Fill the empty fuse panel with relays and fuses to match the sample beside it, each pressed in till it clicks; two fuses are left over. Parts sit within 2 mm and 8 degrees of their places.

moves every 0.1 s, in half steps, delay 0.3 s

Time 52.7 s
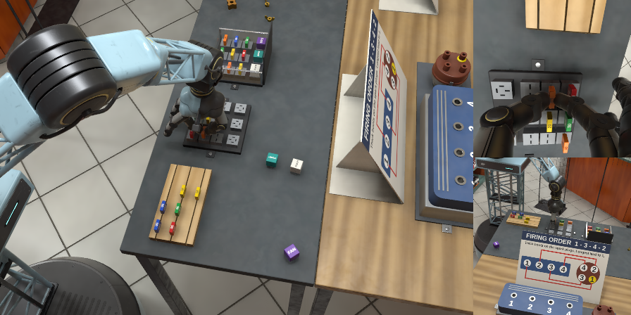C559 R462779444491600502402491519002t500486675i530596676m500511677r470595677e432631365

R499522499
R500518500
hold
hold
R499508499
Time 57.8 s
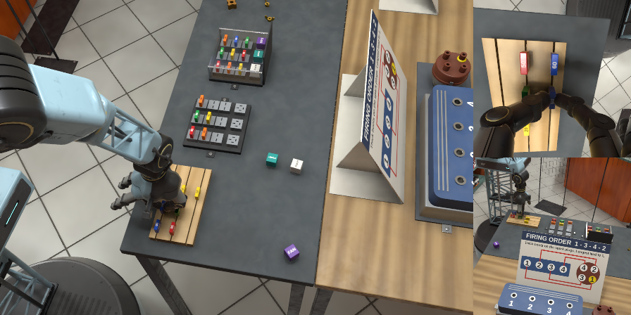C559 R437783388492600502402492519002t500486675i530615665m500512678r470615665e421610340

R500474500i500492504r500492505
R505456513r500492504
R511440532i500494503
R522442559i500494503r500496502
R532458584r500497501
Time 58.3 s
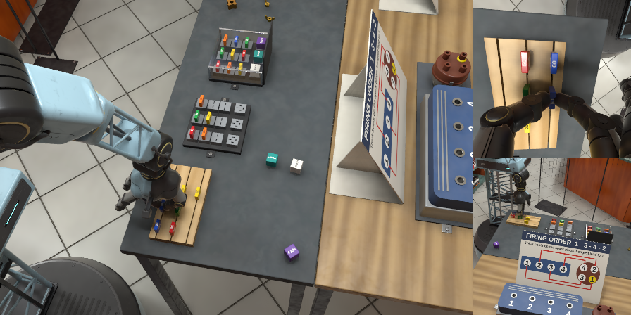C559 R437780388492600502402492519002t500486675i530603672m500512678r470602673e419608339

R538478600500500503500e517522543
R540490607e526532554
R540494607
R538498606
R538500606
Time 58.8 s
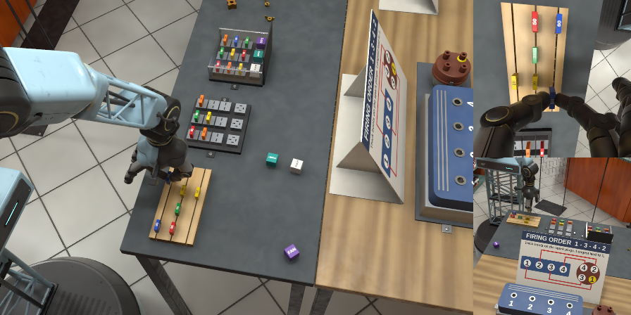C559 R444768405492600502402492519002t500486675i530595676m500512678r470595676e417607342

R538500606
R541500606501500501500
R541502606
R541504603
R539504605
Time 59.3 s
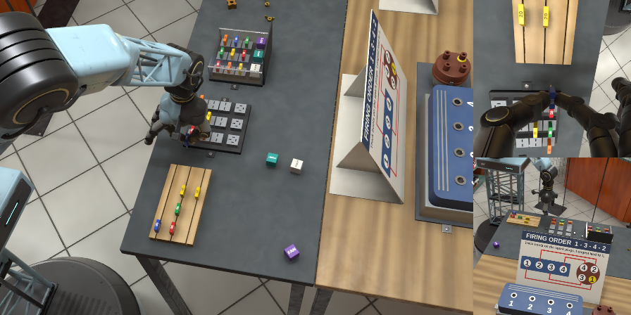C559 R454768433491600501402491519002t500486675i530595676m500512678r470595676e425618357

R538512600
R533522594503502500500
R525532570
R516534539
R506528514
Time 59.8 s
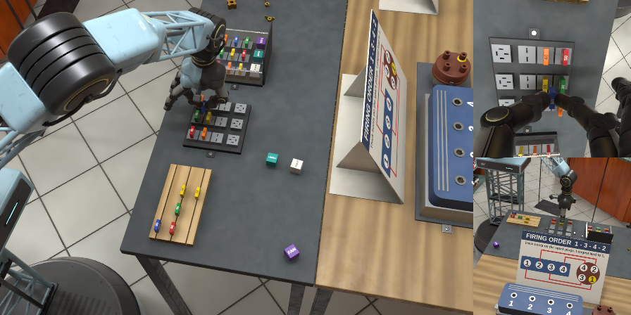C559 R464769461489599501402489519002t500486675i530595676m500512678r470595676e431634374

hold
hold
R501498499
hold
R500502500
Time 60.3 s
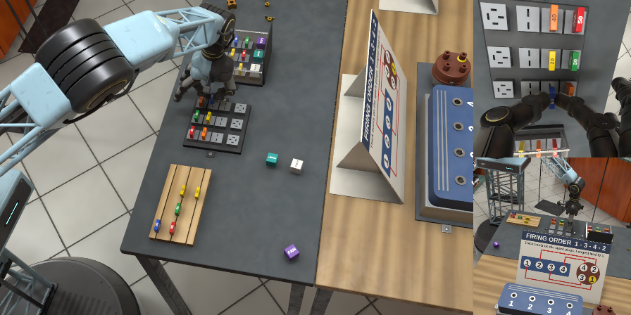C559 R468776471489599502403489520002t500486675i530595676m500512678r470595676e433644381

R499504499500500497500
R500508500
R500508500
R501510499
R499510499
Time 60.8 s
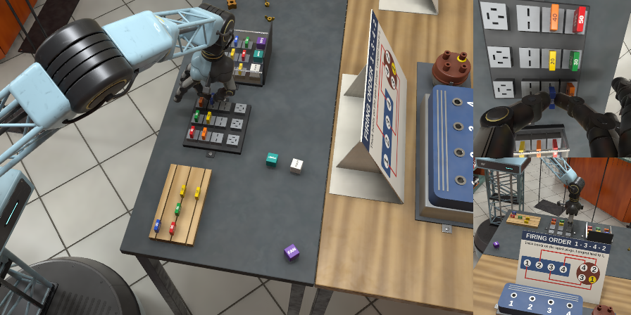C559 R468776471490599503403490520002t500486675i530595676m500512678r470595676e433644381

R500512500
R500514500
R500516500
R499516499
R499520499
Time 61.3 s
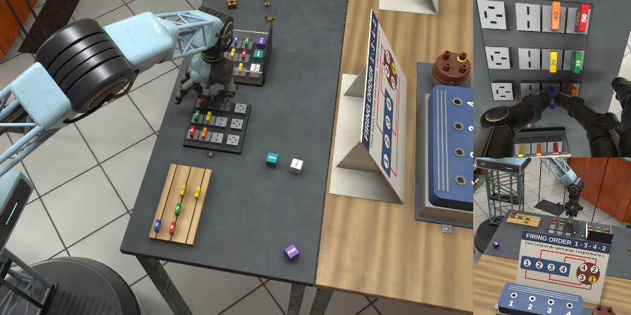C559 R468778471491600503402490520002t500486675i530595676m500512677r470595676e433645382

R499522499
R499522499
hold
hold
R500508500
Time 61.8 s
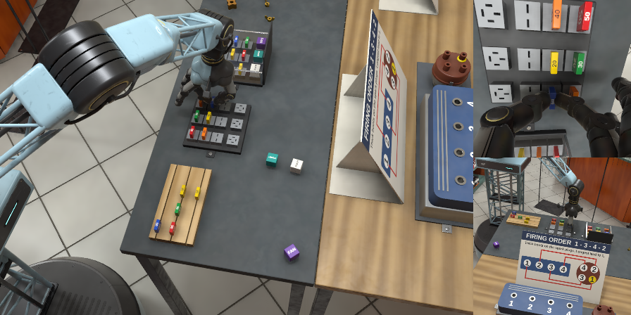C559 R468781471491600503402490520002t500487675i530595676m500512677r470595676e434646383

R500502500t500515493m500474487
R500500500t500505498m500491497
R501496499t500499500m500499500
R500482494m500501500
R498470485
R494464454t500500499m500500499
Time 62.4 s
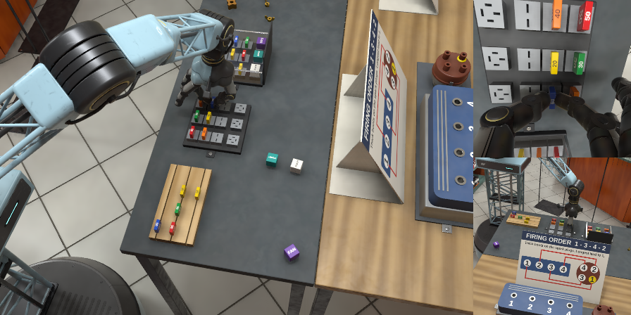C559 R468780471491600503402490520004t500486675i530595676m500513678r470595676e433646383

R490470420t500497500i500507497m500503500r500507497
R489482397i500517491r500518490
R486490389500500500500t500496501i500519489r500520488
R486496386i500515490r500518488
R486498383i500512491m500501500r500513490
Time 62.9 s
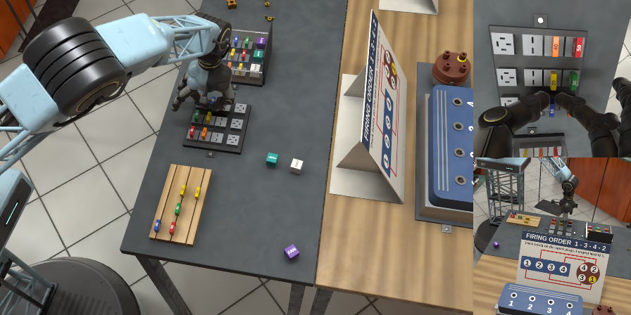C559 R467774459491600503402491520007t500484675i530598675m500515678r470598675e432638375

R487500384497500500500i500511491r500509493
R487500384r500507495
R486500386i500505495
R486502386
R486506392
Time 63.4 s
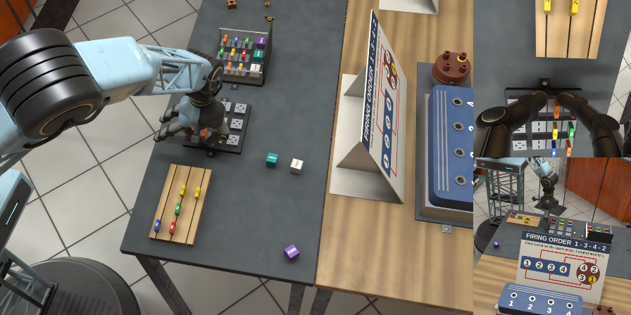C559 R463773429492600502402492520012t500481675i530621660m500517678r470621659e430624356

R488512401i500501499
R493518428499500499500
R495520455
R498514482
hold
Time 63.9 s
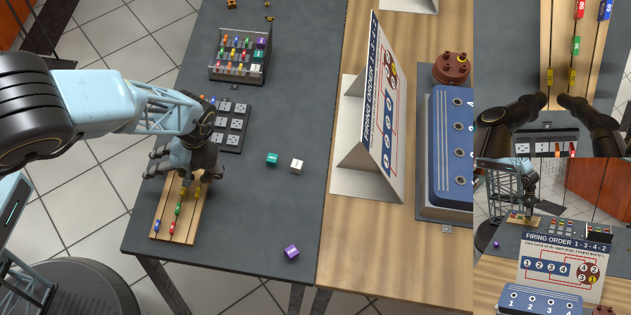C559 R460775401492600502402492520013t500481675i530624657m500517678r470625657e426616339

hold
hold
R499506501
R499514501500498500500
R499520501
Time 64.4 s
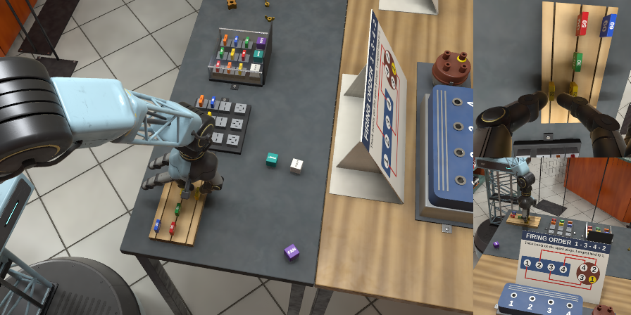C559 R460777398493600502402493520013t500481675i530624657m500517678r470625657e427616337

R500522500
R499516499
R499510499
R500506500
R500502500
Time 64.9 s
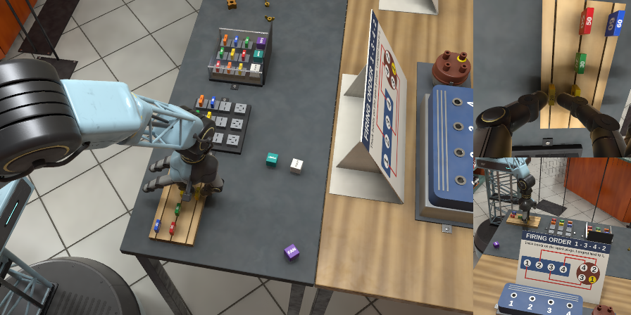C559 R460782398493600502402492519013t500481675i530624657m500517678r470625657e428619338

hold
Rt500501500m500498500
Rt500504500m500495500
hold
R500500500t500504500m500495500
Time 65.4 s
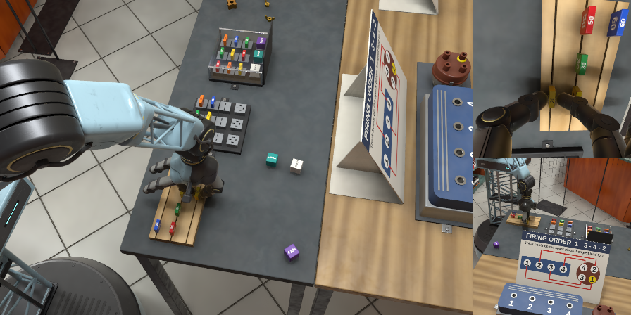C559 R459782398493600502402493519013t500481675i530624657m500517678r470625657e429620339

Rt500499500m500499499
Rt500507497i500498502m500487494r500498502
Rt500515493i500496504m500475487r500495505
Rt500522489i500493506m500468482r500492506
Rt500521490i500492506m500469483r500492507
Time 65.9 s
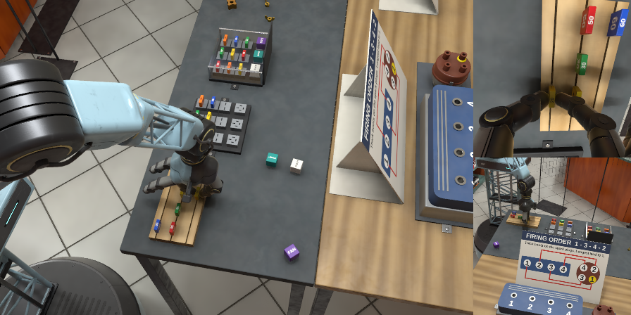C559 R459782398493600502402493519006t500484676i530624657m500514679r470625657e429620339

Ri500492506r500492506
Ri500492506r500492506
Ri500492505r500492505
Ri500492505r500492505
R500498500i500492505r500492505
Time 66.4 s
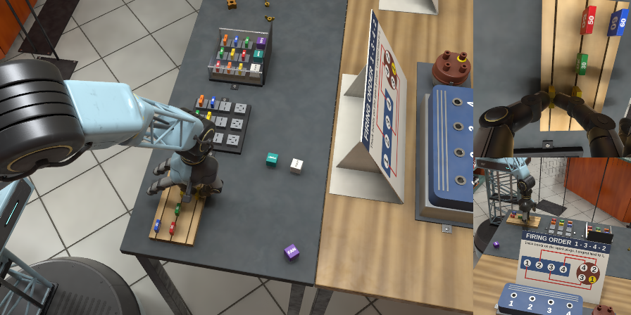C559 R459783398493600502402493519002t500486675i530615664m500511677r470614666e429620339

R500484500i500492505r500492505
R500468503i500492504r500493504
R503450514i500491504r500496502
R508438532
R517446562i500495503r500498501e488488522
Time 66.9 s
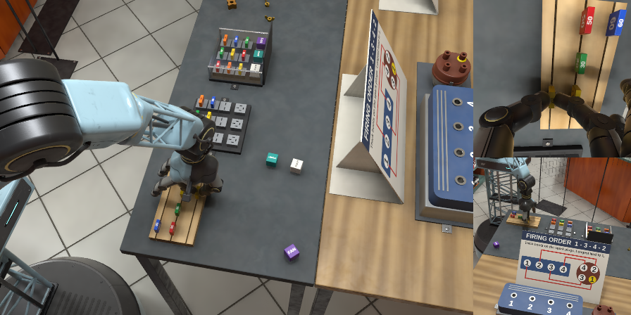C559 R460781398493600502402493519002t500486675i530603672m500511677r470602673e429619338

R523462584e500506541
R526480598e513522553
R527492601e518532557
R527500601e522540561
R526508598e521544563
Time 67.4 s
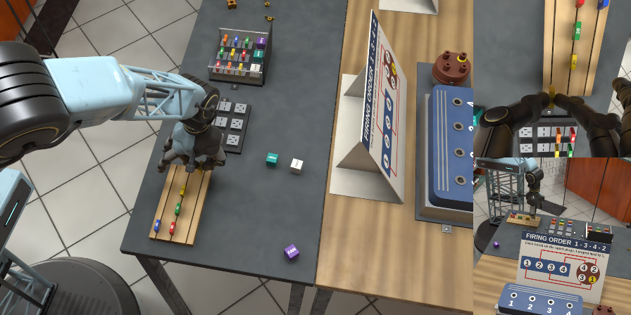C559 R463768412493600502402492519002t500486675i530595676m500511677r470598675e425615342

R523518590e521546560
R518528574e519546553
R513532548e514536538
R508530521e511526521
R502518504e505512507
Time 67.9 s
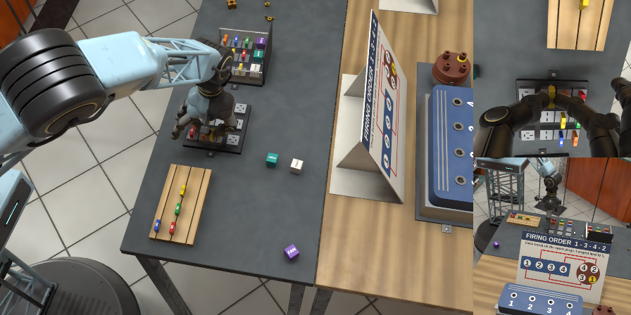C559 R470770437492600501402492519002t500486675i530594677m500511677r470598675e431626357

Re500502500
R499500499
hold
hold
R499504499501500499500
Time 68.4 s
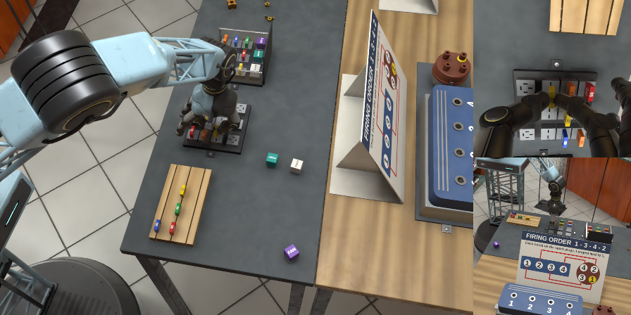C559 R471775442492600501402492519002t500486675i530594677m500511677r470598675e433632363

R497506500
R497510500
R500510500
R501512499
R500512500
R500512500
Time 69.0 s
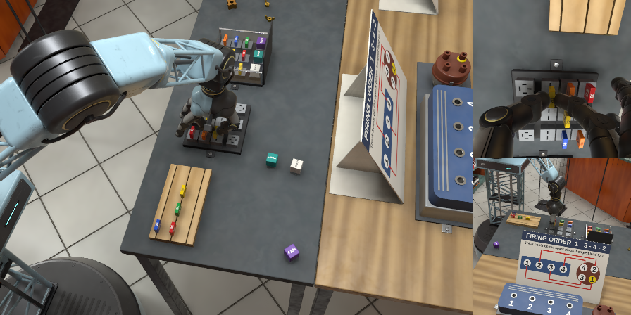C559 R471777442493600502402493519002t500486675i530594677m500511677r470598675e433632363

R500514500
R500516500
R499516499
R499520499
R499522499
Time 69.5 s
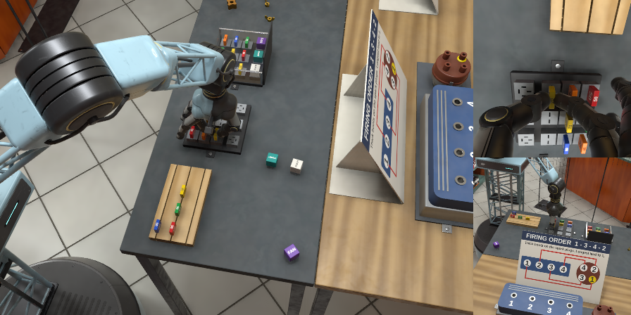C559 R471779442493600502402493519002t500486674i530594677m500511677r470598675e434634364

R500520500
hold
hold
R500508500
R500502500t500514493m500476488r500499500
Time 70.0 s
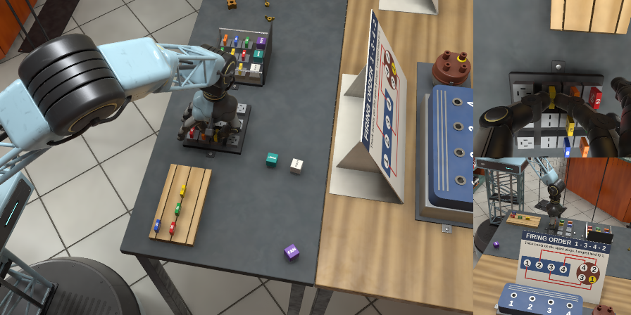C559 R471781442493600502402493519002t500486674i530594677m500511677r470598675e435635364

R500500500t500505498m500491497r500499500
R501494499t500499500m500499500r500501500
R498482496m500501500r500501500
R495470487
R481466458t500500499m500500499
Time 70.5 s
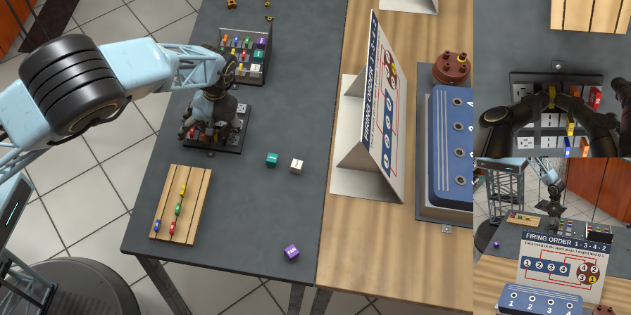C559 R471780442493600502402493519004t500485675i530594677m500512677r470597676e435635364

R469474428t500499500i500507497m500502500r500506497
R460484405t500497501i500517491m500503501r500514492
R455490398i500519489m500503501r500514491
R452494396499502501500t500497501i500516490m500503501r500511492
R453498394t500498501i500514489r500513490
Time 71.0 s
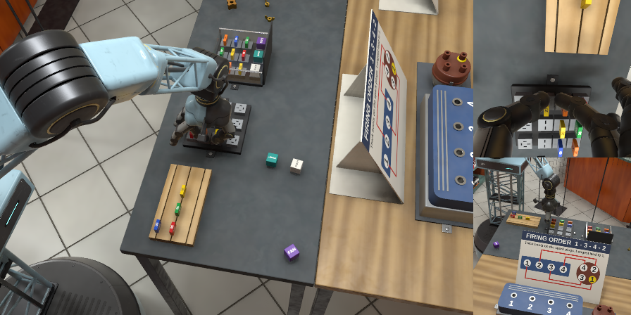C559 R467774431494600502402493519006t500484674i530597675m500514677r470601674e431627358

R455502396i500512491r500515488
R455504396
R457506403i500505496
R460510411499500504500
R471516435
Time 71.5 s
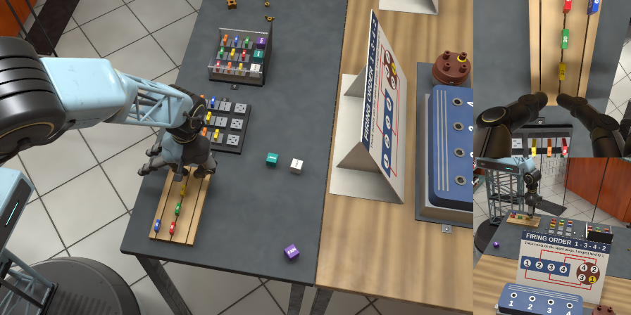C559 R455774404494600502402493520012t500481676i530622660m500517678r470620662e424614342

R483520460499500501500
R491514483
hold
hold
hold
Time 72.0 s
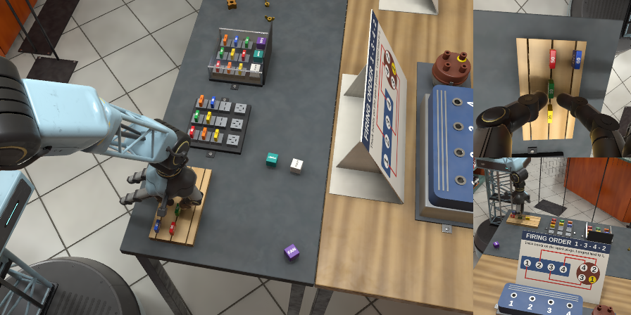C559 R447777387493600502402492520013t500481676i530624657m500517678r470625657e420610333

R503506500
R501514499500498500500
R501520499
R500522500500498500500e510510515
R500518500
R500512500
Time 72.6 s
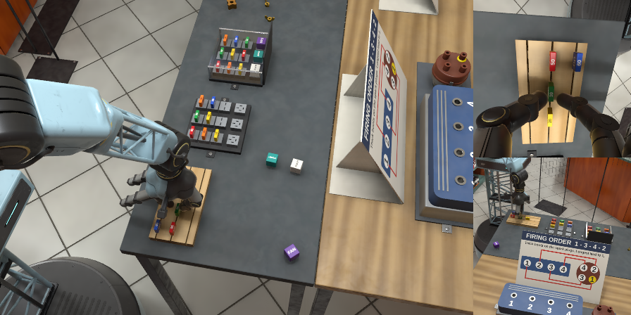C559 R447779386492600502402492520013t500481676i530624657m500517678r470625657e421611333

hold
R499500499
Rt500502500m500498500
Rt500505500m500495500
hold
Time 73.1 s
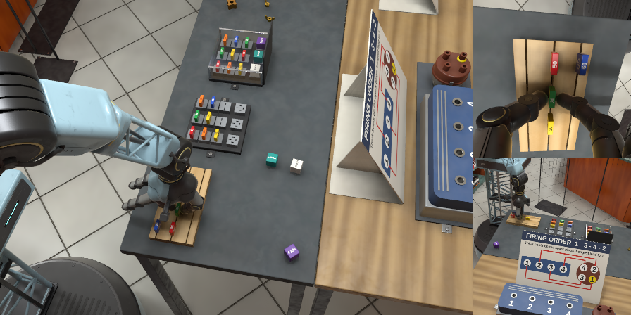C559 R447783387492600501402492519013t500481676i530624657m500517678r470625657e424613336

Rt500505500m500495500
Rt500503499m500494498
Rt500511495i500497503m500482491r500497503
Rt500519491i500493506m500470484r500493506
Rt500521489i500493506m500467481r500491508
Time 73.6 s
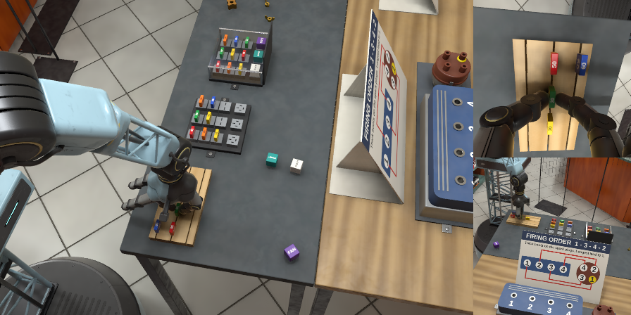C559 R447782386492600501402492519006t500484676i530624657m500514679r470625657e423613336

Rt500521489i500492506r500492507
Ri500492506r500492506
Ri500492506r500492506
Ri500492505r500494504
Ri500492505r500495504
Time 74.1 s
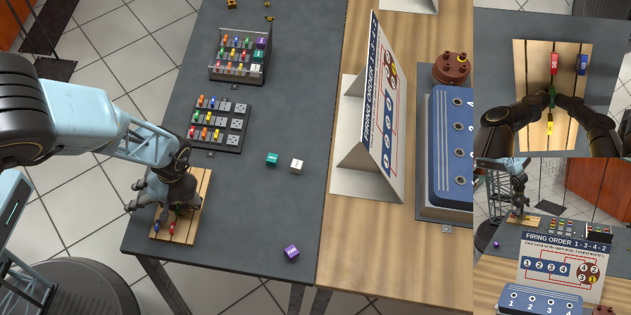C559 R447783386492600501402492519002t500486675i530617663m500512677r470617664e423613336

R500498500
R500484500i500493504
R502466504
R508446521
R516438545i500496502r500502498
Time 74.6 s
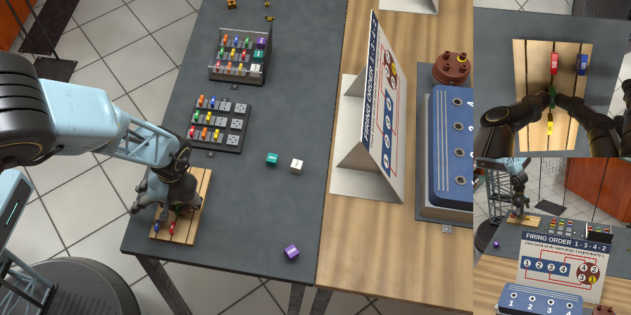C559 R447782386492600501402492519002t500486675i530606671m500512677r470608670e423613336

R527448574
R533466594500500503500
R537484605i500498501
R540494607
R537498608
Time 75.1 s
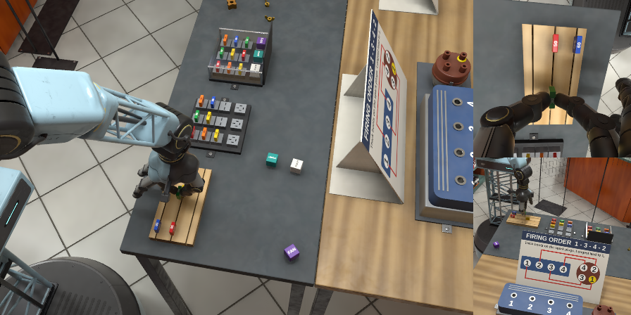C559 R450770395493600501402493519002t500486675i530599675m500512677r470603673e419608335

R538500606
R538500606503500500500
R538500606
R538500606501500501500
R537502608
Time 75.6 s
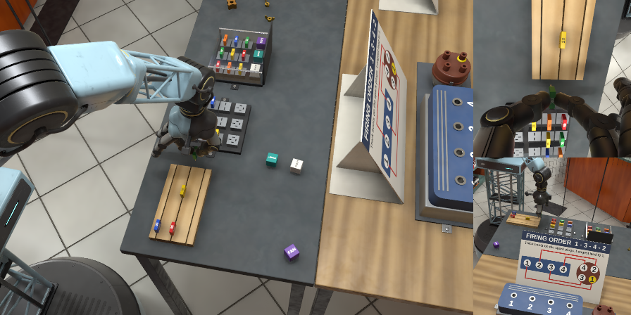C559 R460768423491600501402491519002t500486675i530597676m500512677r470601674e426618349

R538504606
R537508605
R535516598501500499500
R530526585
R521532554
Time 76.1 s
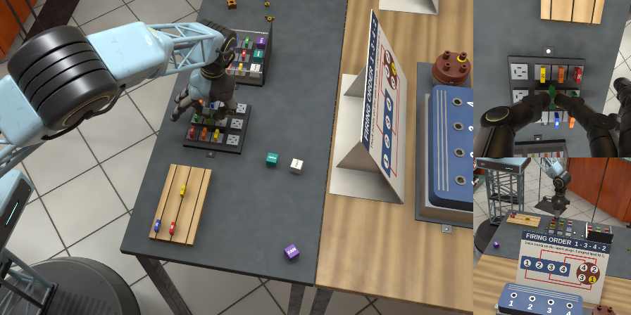C559 R470768451489599502402489519002t500486675i530597676m500512677r470601674e433633366

R509532525
R503520506
R501508501
R500500500
hold
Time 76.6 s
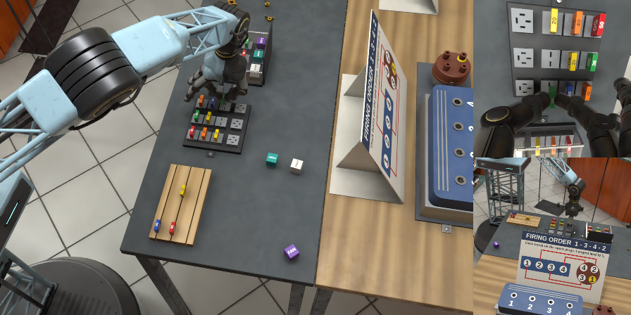C559 R476775469489599502402489519002t500486675i530597676m500512677r470601674e435648380

hold
hold
R501502499
R501504499501502501500
R501508499
R499510499
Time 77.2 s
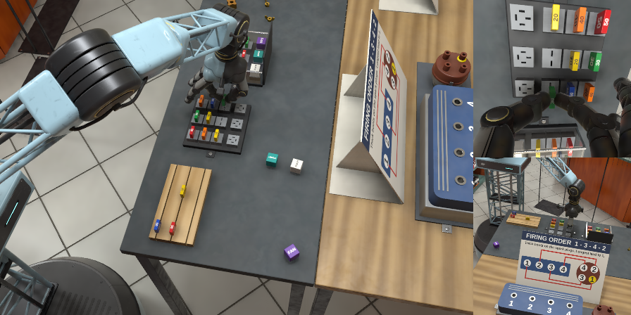C559 R477776469490599502402489519002t500486675i530597676m500512677r470601674e435648380

R499512499
R500512500
R500512500
R500514500
R499516499
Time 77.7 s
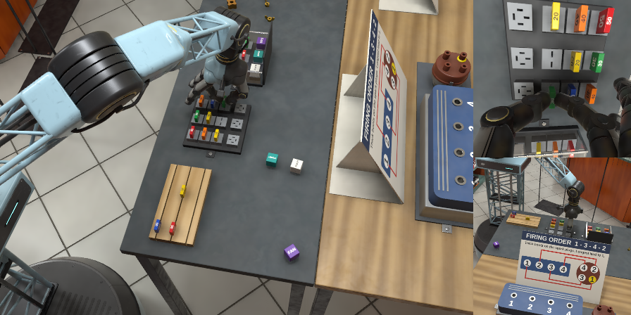C559 R477778469489599503403489519002t500487675i530597676m500512677r470601674e436650380

R499516499
R499520499
R500522500
R499522499
hold
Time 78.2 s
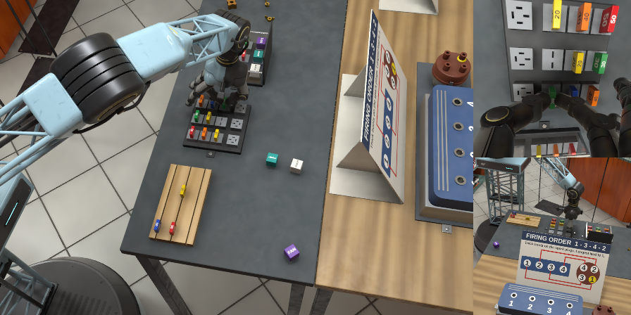C559 R477779469489599503403489519002t500487675i530597676m500512677r470601674e436651380

hold
R500508500
R500502500t500515493i500499500m500474488r500505497
R501500499t500505498m500491497r500502499
R501496499t500499500i500501500m500499500r500501500
R501484496i500501500m500501500r500499500
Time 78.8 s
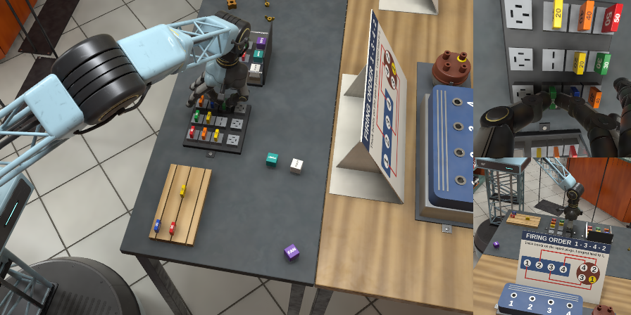C559 R477781469489599503403489519002t500487674i530597676m500513677r470601674e437652381

R497472489
R487466461t500500499m500500499r500498501
R476472432t500498500i500509495m500501500r500506497
R471480411t500496501i500515491m500502500r500515490
R466488401500500500500t500496501i500520487r500514491
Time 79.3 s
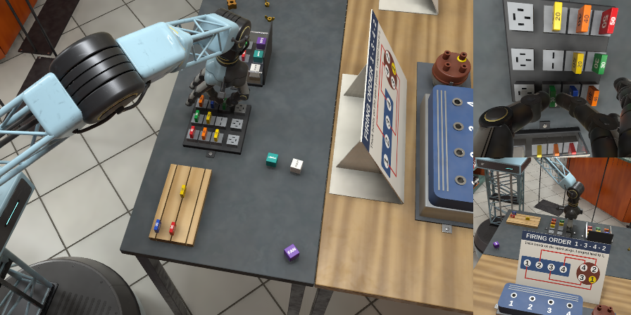C559 R477778468489599503403489519006t500486675i530598676m500514678r470601674e436649379

R463494398i500518487m500502500r500511492
R465496397t500498501i500512490r500510492
R465498397497500500500t500498501i500508494m500501501r500509493
R465500397r500508493
R465500399i500503498
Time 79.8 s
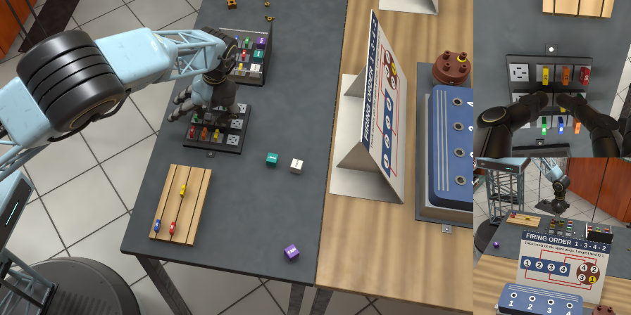C559 R469773446490599503402490520010t500482675i530616664m500516677r470615665e433633363

R466500398500500500500
R465500397r500503497
R463498398
R465498399r500504496
R466500398497500500500e471462454
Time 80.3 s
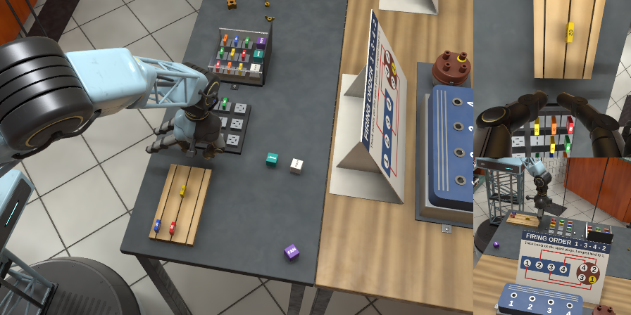C559 R460773419491600503402491520013t500481676i530625657m500517678r470622660e428620348

R465502397e470464459
R465504399
R468508405
R471510416499500499500
R478516439
